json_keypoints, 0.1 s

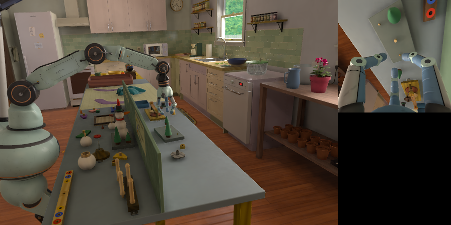R 596 -315 136, 6 -4 -100, -21 98 -5, 39, tips 0 -28 146, 24 14 146, -23 14 146. Base. Camera -349 -1316 554, 66 69 -30, 71 -70 -5
{"arm": {"points": [588.9, -310.5, 255.4, 602.1, -344.0, 137.2, 589.8, -286.3, 134.2], "thumb": [0.0, -28.4, 145.9], "index": [23.6, 13.6, 145.8], "middle": [-23.3, 13.6, 145.7]}, "base": [0.0, 0.0, 0.000]}

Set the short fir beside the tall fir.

{"arm": {"points": [624.1, -267.0, 249.5, 647.9, -301.9, 132.8, 622.9, -244.1, 127.5], "thumb": [0.0, -29.8, 146.6], "index": [25.5, 14.5, 146.3], "middle": [-25.7, 15.2, 146.3]}, "base": [0.0, 0.1, 0.000]}
